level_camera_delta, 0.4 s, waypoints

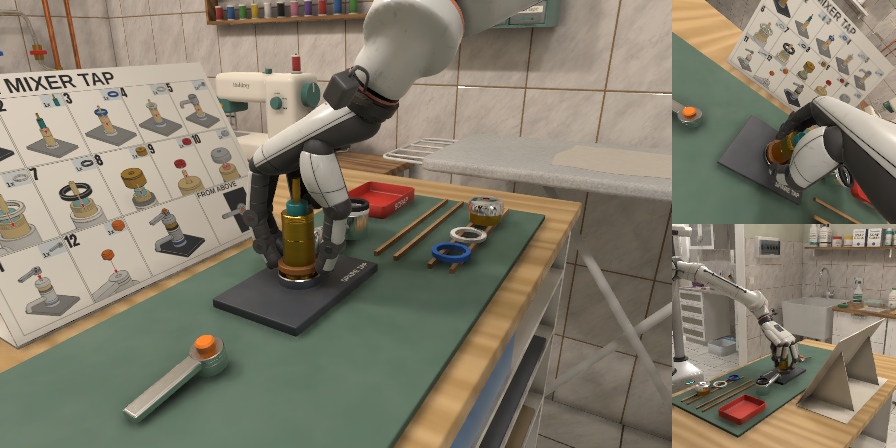R -47 240 539, 0 100 0, -84 1 54, 45, tips 21 32 176, 34 98 178, 9 99 178, -14 58 83, -30 58 75. Camera 296, -1 35 94, 100 2 0

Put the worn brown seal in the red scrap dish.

R500449500500500500485t501510498i499494498m500497499r499502496l500501498
